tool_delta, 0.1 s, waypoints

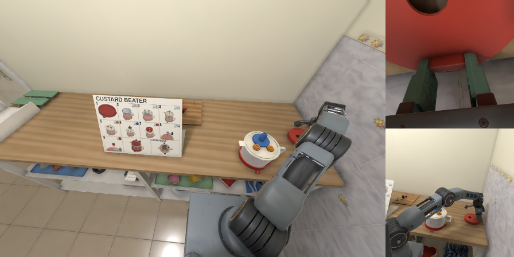R 678 582 444, 26 97 -3, 9 0 100, 35. Base. Camera 627, 0 76 65, 100 0 0

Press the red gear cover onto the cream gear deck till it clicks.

R506488441503500511490 B500500500
